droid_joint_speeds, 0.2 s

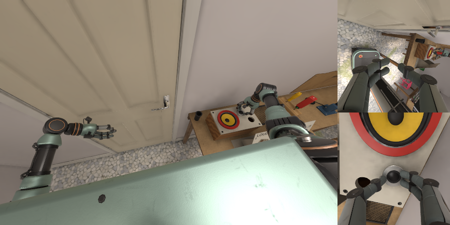R joints 21 46 45 43 -77 -51, 429 -643 955, 1 -1 -100, 94 34 1, 29, tips 0 -24 145, 12 21 146, -12 21 146. L joints -3 38 102 79 -87 108, 413 256 1058, 5 -67 -74, 14 -73 67, 17, tips 0 17 145, 12 -16 147, -12 -17 147. Torso joints 925. Base. Camera 116 -11 1671, 50 -11 -86, -21 -98 0

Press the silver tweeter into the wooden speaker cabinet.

[0.17, -0.09, -0.31, -0.11, 0.13, -0.14, 0.76, 0.000, 0.000, 0.000, 0.000, 0.000, 0.000, 0.000, 0.000, 0.000, 0.03, -0.03, -0.01, -0.03, -0.03, 0.01, 0.87, 0.000, 0.000, 0.000, 0.000, 0.000, 0.000, 0.000, 0.000, 0.000, -0.001, 0.000, 0.000, 0.00]
